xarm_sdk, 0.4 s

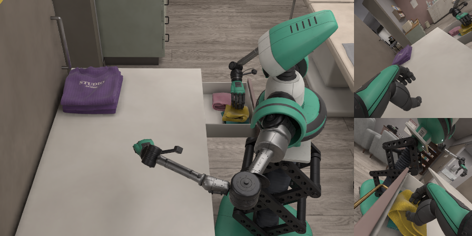R 214 -391 736, -13 34 -93, -25 90 36, 25, tips 15 25 124, 21 64 126, 4 66 125, -12 67 122, -27 71 109. L 504 313 976, 11 -19 -98, -49 84 -22, 47, tips 15 -16 124, 21 -77 125, 4 -78 125, -13 -78 122, -28 -80 109. Base. Camera 134 1310 2139, 19 -72 -67, -97 -26 1
right.set_servo_cartesian([214.1, -390.9, 735.6, 158.9, -1.7, -164.0])
right.set_gripper_position(221)
right.move_thumb(15.4, 25.0, 124.5)
right.move_index(21.0, 64.1, 125.8)
right.move_middle(4.1, 65.9, 125.4)
right.move_ring(-12.5, 66.6, 121.7)
right.move_little(-27.5, 71.3, 109.4)
left.set_servo_cartesian([504.4, 313.1, 975.7, -167.5, 0.0, -149.6])
left.set_gripper_position(413)
left.move_thumb(15.0, -15.8, 124.3)
left.move_index(21.3, -77.3, 125.4)
left.move_middle(4.0, -77.6, 125.2)
left.move_ring(-12.7, -77.5, 121.7)
left.move_little(-28.0, -80.2, 109.1)
base.move(0.0, 0.0, 0.0)

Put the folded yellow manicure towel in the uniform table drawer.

right.set_servo_cartesian([216.0, -396.5, 733.1, 158.9, -1.5, -164.1])
right.set_gripper_position(82)
right.move_thumb(14.9, 32.5, 124.5)
right.move_index(21.0, 53.5, 125.9)
right.move_middle(4.1, 57.7, 125.4)
right.move_ring(-12.5, 58.4, 121.7)
right.move_little(-27.5, 63.0, 109.4)
left.set_servo_cartesian([504.3, 313.0, 975.4, -167.5, 0.0, -149.6])
left.set_gripper_position(414)
left.move_thumb(14.9, -16.0, 124.3)
left.move_index(21.3, -78.0, 125.2)
left.move_middle(3.7, -77.7, 125.1)
left.move_ring(-12.6, -77.6, 121.4)
left.move_little(-27.7, -80.8, 109.9)
base.move(0.1, 0.0, 0.0)
